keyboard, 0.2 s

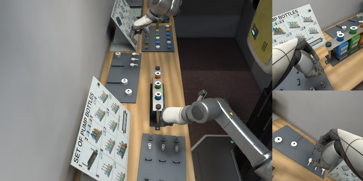R -4 678 1072, 0 100 0, -100 0 4, 33, tips 15 26 134, 26 75 135, 7 75 135, -11 44 71. L 120 776 596, 7 94 33, 98 0 -22, 15, tips 15 -28 134, 16 -72 135, 7 -47 80, -11 -43 71. Base. Camera 1760, -3 70 71, 100 4 0

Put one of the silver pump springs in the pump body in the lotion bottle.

L> d9 f26 s28 k7 e2 j2
